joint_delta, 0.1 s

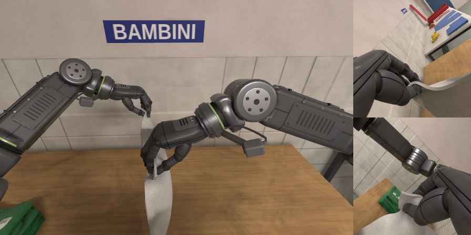R joints 93 52 -69 124 123 -50 -20, 370 -21 1270, 0 40 -92, -1 92 40, 0, tips 15 38 102, 13 50 105, 3 47 103, -11 43 102, -23 45 92. L joints 85 21 -56 65 111 -72 -41, 601 0 1261, 3 -38 -92, -12 92 -38, 0, tips 15 -39 102, 20 -47 106, 3 -44 104, -10 -41 102, -23 -42 91. Torso joints 815. Base. Head -10 30. Camera 144 -16 1510, 85 -15 -50, -18 -98 0

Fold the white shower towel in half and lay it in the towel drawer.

R513487483517471515541500t501522487i503480492m501495498r500500500l500500500 L511499482497527495449500t502476486i496519491m501506497r500500500l500500500 T499 B500500500 E499500
